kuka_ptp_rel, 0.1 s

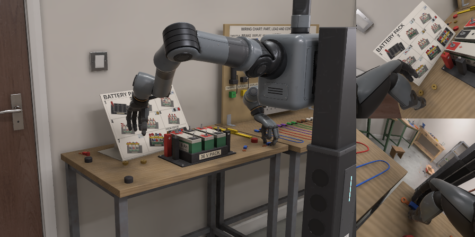R joints 22 65 -48 116 89 -101 -126, 339 -281 17, 0 0 -100, -100 7 0, 26, tips 17 25 124, 25 68 125, 6 68 125, -13 40 67. L joints 39 103 -65 126 65 -25 30, 513 342 155, 1 1 -100, -93 37 0, 56, tips 17 -10 124, 27 -83 125, 6 -83 125, -16 -83 121. Torso joints 697. Base. Camera -695 1298 538, 71 -67 -22, -69 -72 0

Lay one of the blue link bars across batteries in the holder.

R: GRIP(18.6)
R: SET_thumb({thumb_x -0.1, thumb_y 3.0, thumb_z 0.0})
R: SET_index({index_x -0.6, index_y -3.6, index_z 0.0})
R: SET_middle({middle_x 0.0, middle_y -2.5, middle_z 0.0})
L: GRIP(56.3)
